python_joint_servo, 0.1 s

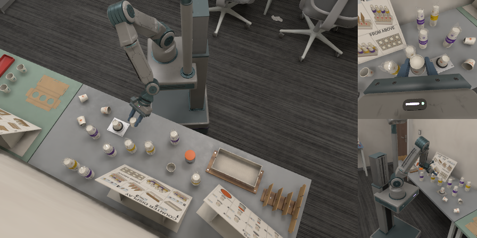R joints -40 30 50 132 65 -51 134, 225 484 192, 53 54 -65, 71 -70 0, 39. Torso joints 520. Base. Camera -50 1038 1443, 2 -41 -91, -100 3 -4
arm.servo_j([-0.697, 0.531, 0.875, 2.299, 1.141, -0.891, 2.330])
arm.gripper.move(0.039)
torso.move(0.520)
base.move(0.000, 0.000, 0.000)

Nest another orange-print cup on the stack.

arm.servo_j([-0.655, 0.615, 0.813, 2.302, 1.011, -0.917, 2.400])
